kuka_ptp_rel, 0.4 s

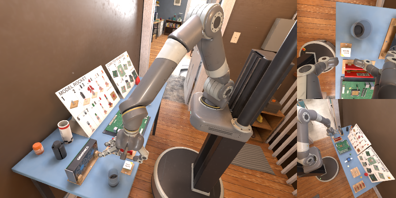R joints -42 34 8 108 -21 43 44, 414 393 81, 4 0 -100, 100 3 4, 40, tips 0 -34 158, 30 120 161, 0 29 160, -30 120 161. Torso joints 735. Base. Camera 283 764 672, 16 -82 -55, -96 -26 11

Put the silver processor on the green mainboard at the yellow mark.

PTP_REL {A1 0.60, A2 4.04, A3 0.16, A4 -1.06, A5 0.80, A6 -2.08, A7 -0.13}
GRIP(38.2)
SET_thumb({thumb_x 0.0, thumb_y 1.6, thumb_z 0.2})
SET_middle({middle_x 0.0, middle_y -0.1, middle_z -0.2})
